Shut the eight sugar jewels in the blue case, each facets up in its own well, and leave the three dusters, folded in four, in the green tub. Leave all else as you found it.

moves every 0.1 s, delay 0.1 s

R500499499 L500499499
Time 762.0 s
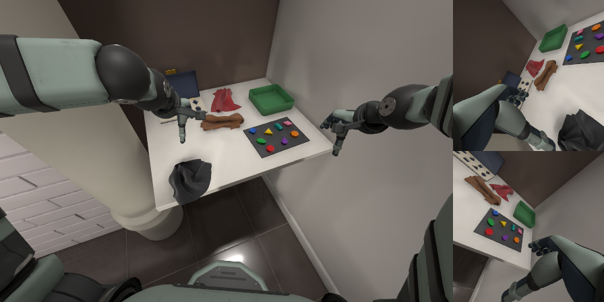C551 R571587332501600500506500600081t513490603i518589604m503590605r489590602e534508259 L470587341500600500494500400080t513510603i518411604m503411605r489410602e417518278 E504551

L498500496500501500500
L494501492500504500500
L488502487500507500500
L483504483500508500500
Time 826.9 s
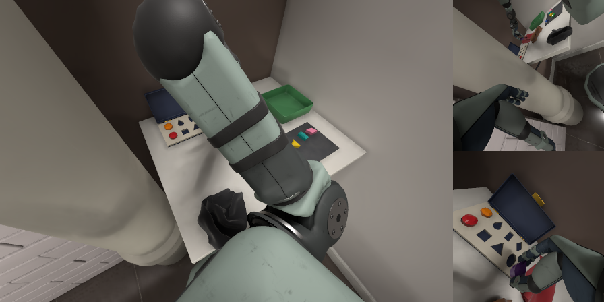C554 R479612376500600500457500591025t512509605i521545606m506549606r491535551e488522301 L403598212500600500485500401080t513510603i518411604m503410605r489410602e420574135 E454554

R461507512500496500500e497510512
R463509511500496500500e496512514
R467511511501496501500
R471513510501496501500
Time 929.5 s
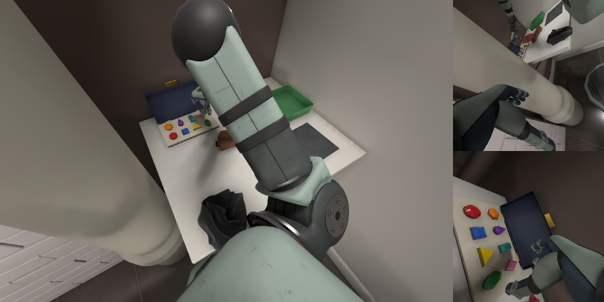C554 R474615388501598521422488561046t513499604i513580605m505537563r492534556e493526314 L403599212500600500485500401080t513510603i518411604m503410605r489410602e420574135 E454554

R496488499508488498500
R496489499508488499500
R497489499508488499500
R497489500508488498500
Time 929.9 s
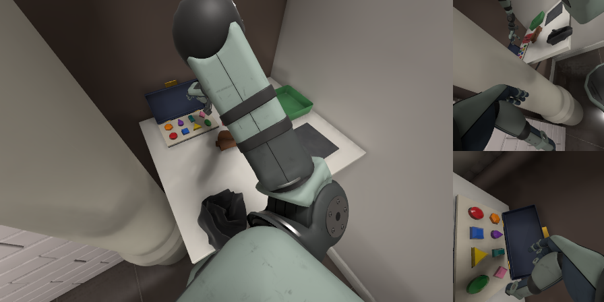C554 R472610388499594533411484543047t513499604i513580605m505537563r492534556e494525314 L403599212500600500485500401080t513510603i518411604m503410605r489410602e420574135 E454554

R496488500508488498500
R495489500508488498500
R495490502508488499500
R493492504508488499500
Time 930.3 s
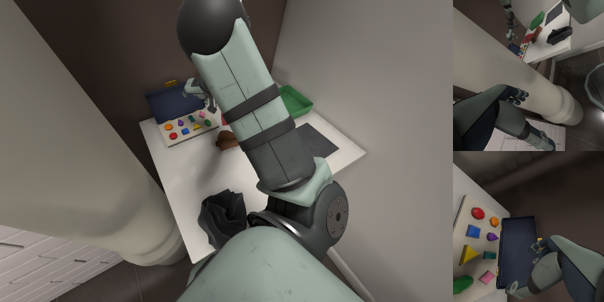C554 R470605388495590544405483524047t513499604i513580605m505537563r492534556e496524313 L403599212500600500485500401080t513510603i518411604m503410605r489410602e420574135 E454554

R492494505508488498500
R490495507508488498500
R488495508508488498500
R487497509508487499500
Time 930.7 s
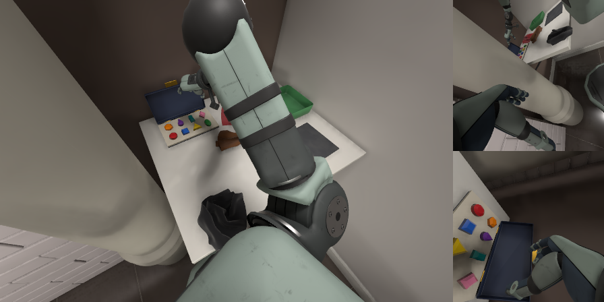C554 R465602391488584553401484504047t513499604i513580605m505537563r492534556e497525316 L403599212500600500485500401080t513510603i518411604m503410605r489410602e420574135 E454554

R487497510508488499500
R488497510508488499500
R487497510508488498500
R487497510508488498500
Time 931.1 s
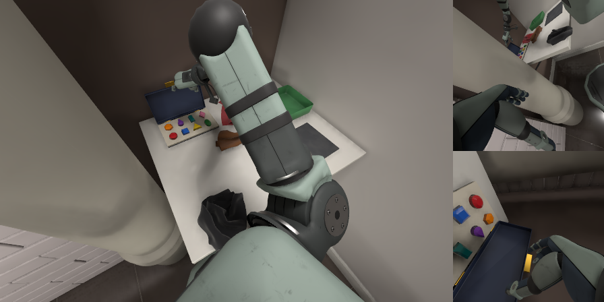C554 R459600395479577560402487483047t513499604i513580605m505537563r492534556e498529321 L403599212500600500485500401080t513510603i518411604m503410605r489410602e420574135 E454554

R487496510508488499500
R488497510508488499500
R488497510508488498500
R489497508507490499500
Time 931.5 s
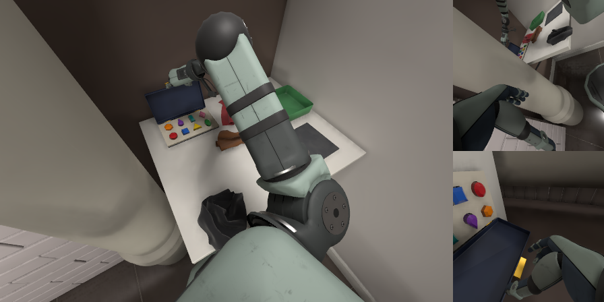C554 R452599400470570565407493464047t513499604i513580605m505537563r492534556e499534326 L403599212500600500485500401080t513510603i518411604m503410605r489410602e420574135 E454554

R491497507506491499500
R494498505505493499500
R496498503503496500500
R499499501502498500500
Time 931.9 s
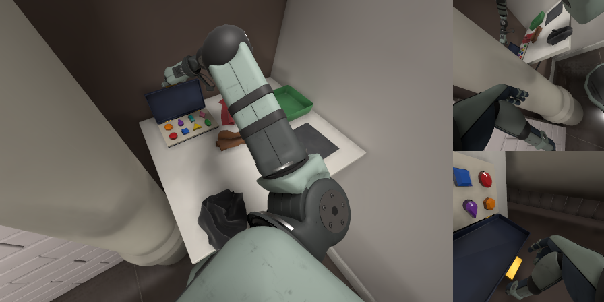C554 R448598403463565566413499451047t513499604i513580605m505537563r492534556e500539330 L403599211500600500485500401080t513510603i518411604m503410605r489410602e420574135 E454554

hold
hold
R501499500
hold
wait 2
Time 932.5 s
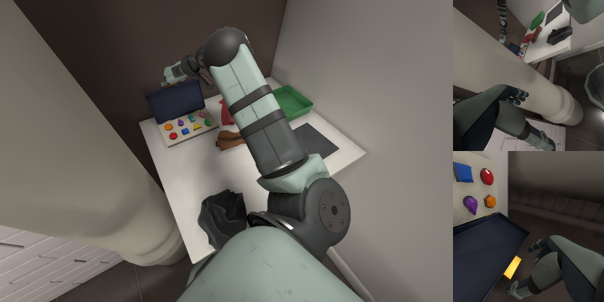C554 R447598404462564567414500450047t513499604i513580605m505537563r492534556e500540331 L403599211500600500485500401080t513510603i518411604m503410605r489410602e420574135 E454554

R501500500
R500501501
R499501502
R499502503
R499502504
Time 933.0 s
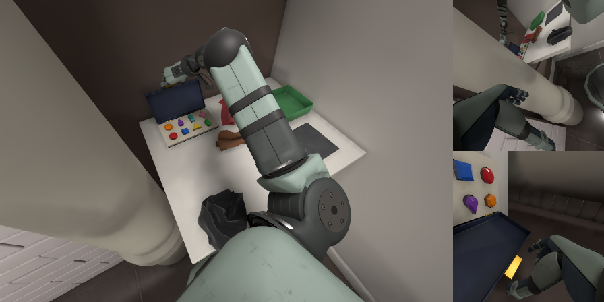C554 R446598405461564567414500450047t513499604i513580605m505537563r492534556e500541332 L403599211500600500485500401080t513510603i518411604m503410605r489410602e420574135 E454554

R499502504
R499502504
R498502504
R498502503
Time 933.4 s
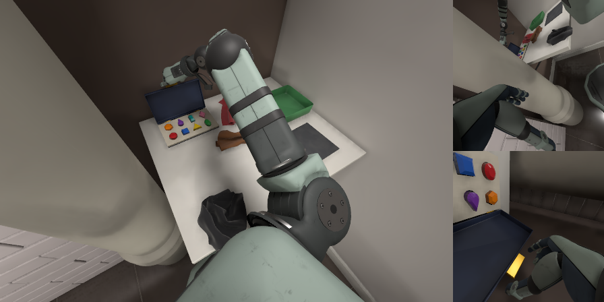C554 R445599407462564567414500450047t513499604i513580605m505537563r492534556e501543333 L403599211500600500485500401080t513510603i518411604m503410605r489410602e420574135 E454554

R499503503
R499503503
R498502503
R499501503
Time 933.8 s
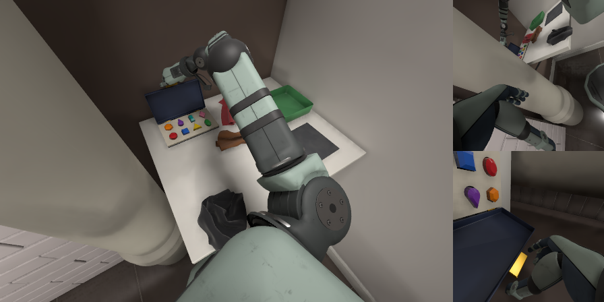C554 R444601408461564567414500450047t513499604i513580605m505537563r492534556e501546335 L403599211500600500485500401080t513510603i518411604m503410605r489410602e420574135 E454554

R500501502
hold
hold
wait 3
R501499499
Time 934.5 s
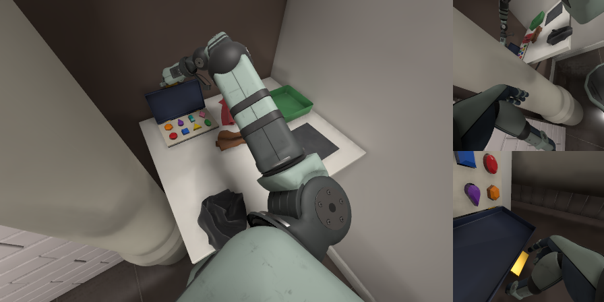C554 R443601409462564567414500450047t513499604i513580605m505537563r492534556e502547336 L403599211500600500485500401080t513510603i518411604m503410605r489410602e420574135 E454554

hold
R501499499
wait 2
Rt500503500i500498500
Rt500506500i500495500
Rt500506500i500495500
Rt500506500i500495500
Rt500505500i500495500
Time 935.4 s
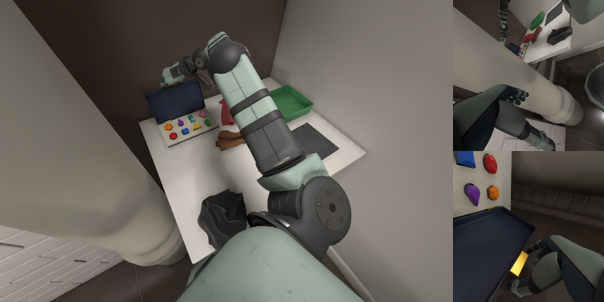C554 R443601409462564567414500450039t513505604i513575605m505537563r492534556e502547335 L403599211500600500485500401080t513510603i518411604m503410605r489410602e420574135 E454554

Rt500505500i500495500
Ri500495500
Rt500504500i500495500
Rt500500501i500499500
Rt500504500i500496500m500500499r500500499
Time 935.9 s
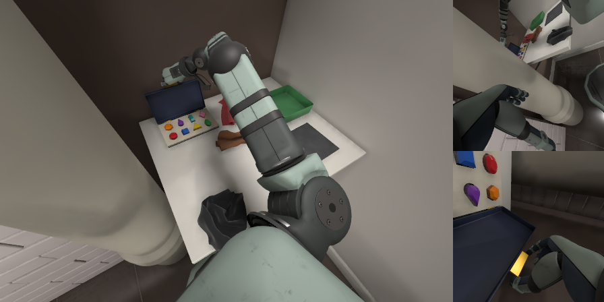C554 R443601409462564567414500450031t512509605i513570605m505537563r492534556e502547335 L403599211500600500485500401080t513510603i518411604m503410605r489410602e420574135 E454554

Rt501507500i501493500m500500497r500500497
hold
Rt500507499i500492499m500500497r500500498
Rm500500497r500500498
Rr500500498
Rm500500497r500500498
hold
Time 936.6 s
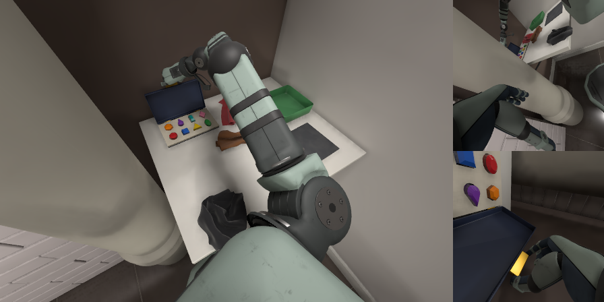C554 R443601409462564567414500450030t512511604i512569605m505537557r492534551e502547335 L403599211500600500485500401080t513510603i518411604m503410605r489410602e420574135 E454554

Rm500500498r500501498
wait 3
Rm500501499r500501499
hold
hold
R502498498499500500500
R503497496
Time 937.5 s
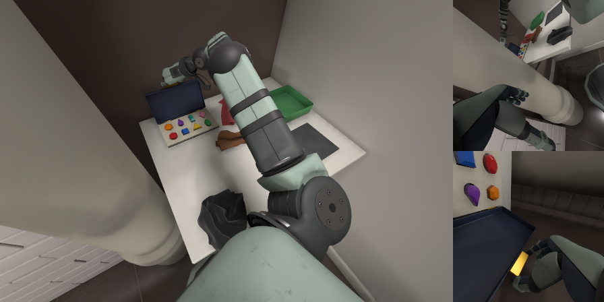C554 R443601409462564566414500450030t512511604i512569605m505538554r492536548e502547335 L403599211500600500485500401080t513510603i518411604m503410605r489410602e420574135 E454554

R505496494498500500500
R506496491498500499500
R507495489497500498500
R508495487496500498500
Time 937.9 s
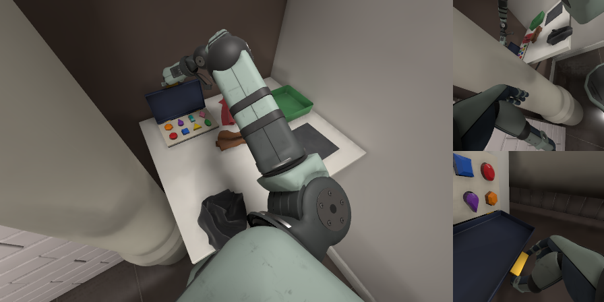C554 R445600406462566565413500450030t512511604i512569605m505538554r492536548e501544334 L403599211500600500485500401080t513510603i518411604m503410605r489410602e420574135 E454554

R509496486496500498500
R509496485496500498500
R509497485496500497500
R510498484496500497500
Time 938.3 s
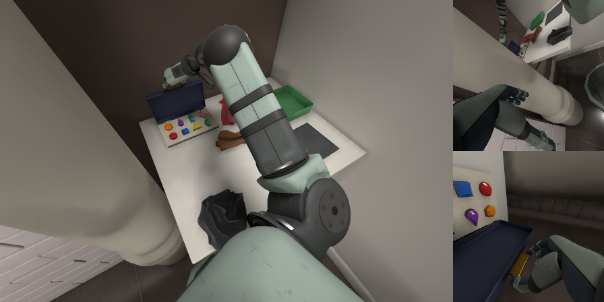C554 R449599400465571561413500450030t512510604i512569605m505538554r492536548e500539331 L403599211500600500485500401080t513510603i518411604m503410605r489410602e420574135 E454554

R510499484496500498500
R509501485495500498500
R509502485495499497500e503492496
R509503485496499497500e506490496
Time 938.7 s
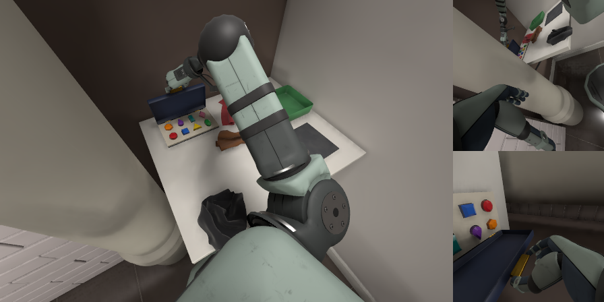C554 R452599393468576556413500450030t511510604i512569605m505538554r492536548e499535327 L403599212500600500485500401080t513510603i518411604m503410605r489410602e420574135 E454554

R509504485496500498500e506490496
R509505485495500498500e504492496
R508506487496500498500e504494497
R507506489497500498500e506494498
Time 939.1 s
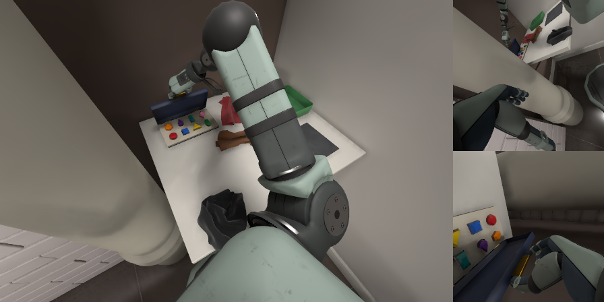C554 R456601386470581551414500450030t511510604i512568605m505538554r492536548e502530325 L403599212500600500485500401080t513510603i518411604m503410605r489410602e420574135 E454554

R506506490496500498500e504496499
R505505492497500498500e501498499
R504504494498500499500
R503503497
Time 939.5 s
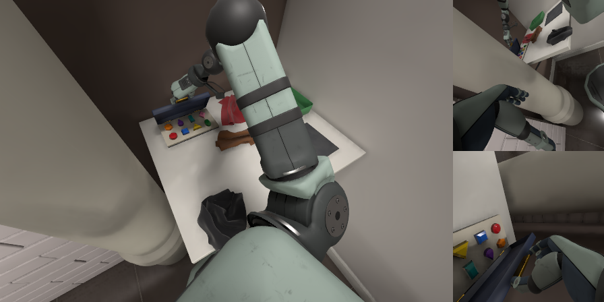C554 R458603382472584547413500450031t512510604i512568605m505538554r492536548e503528324 L403599212500600500485500401080t513510603i518411604m503410605r489410602e420574135 E454554

R502502499499500500500
hold
hold
hold
R502502498500500499500
